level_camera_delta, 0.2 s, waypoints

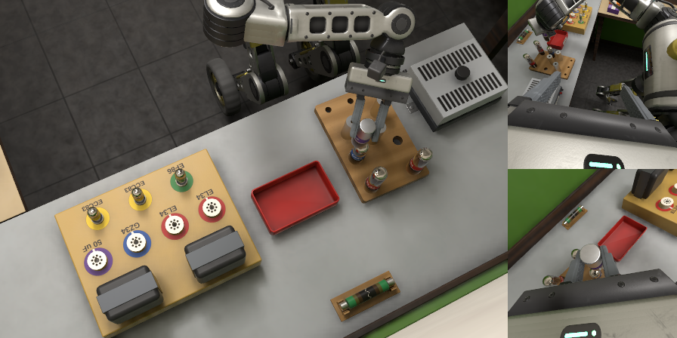R 248 1006 431, -15 66 -74, -98 0 20, 30. L 399 842 833, -68 59 -44, -49 8 87, 110. Base. Camera 1989, 4 94 33, 100 -4 0

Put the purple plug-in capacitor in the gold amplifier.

R451502477500506500470 L500500500500500500500 B500500500
